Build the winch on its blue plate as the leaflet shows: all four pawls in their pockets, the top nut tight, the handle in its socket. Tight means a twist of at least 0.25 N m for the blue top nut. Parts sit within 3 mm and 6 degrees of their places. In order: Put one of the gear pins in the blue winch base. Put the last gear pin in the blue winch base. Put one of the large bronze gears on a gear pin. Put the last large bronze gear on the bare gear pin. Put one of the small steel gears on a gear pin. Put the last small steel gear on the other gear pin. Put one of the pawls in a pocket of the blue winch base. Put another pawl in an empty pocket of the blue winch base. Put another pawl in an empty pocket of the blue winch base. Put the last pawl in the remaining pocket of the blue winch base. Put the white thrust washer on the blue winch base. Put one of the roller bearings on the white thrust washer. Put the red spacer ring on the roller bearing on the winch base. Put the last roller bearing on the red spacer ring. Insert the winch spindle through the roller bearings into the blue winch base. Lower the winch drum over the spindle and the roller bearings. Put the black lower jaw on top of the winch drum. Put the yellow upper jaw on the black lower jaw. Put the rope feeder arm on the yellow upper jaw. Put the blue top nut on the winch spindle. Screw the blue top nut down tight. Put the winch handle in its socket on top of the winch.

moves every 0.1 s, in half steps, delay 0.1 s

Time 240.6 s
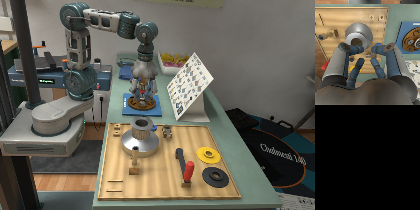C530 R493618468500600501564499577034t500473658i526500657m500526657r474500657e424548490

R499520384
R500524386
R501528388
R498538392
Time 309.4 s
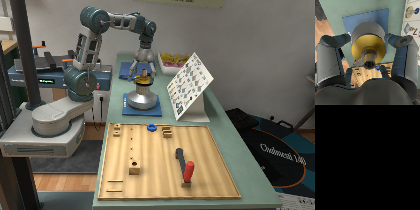C530 R491630552500600500566500425123t500429657i571500658m500571658r412500658e438553504

Rr510500500
R500486500r510500500
R500462500
R501438497t500505500i495500500m500496500r508500500
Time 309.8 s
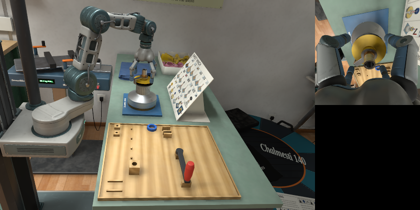C530 R491628552500600500566500425123t500429657i571500658m500571658r425500658e438553504

R502422495500498500500r504500500
R511416486500488500500t500512500i488500500m500489500r511500500
R524418470500476500500t500505500i490500500m500489500r511500500
R534430452500466500500t500512500i488500500m500489500r511500500
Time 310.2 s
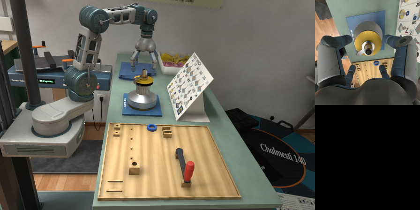C530 R492612550500600500570500428109t500437657i564500658m500565658r433500658e439552501

R536444443500462500500t500505500i490500500m500489500r511500500
R535458436498460501500t500512500i488500500m500488500r511500500
R531470432499462503500t500511500i489500500m500488500r512500500
R529478426501462502500t500512500i488500500m500488500r512500500
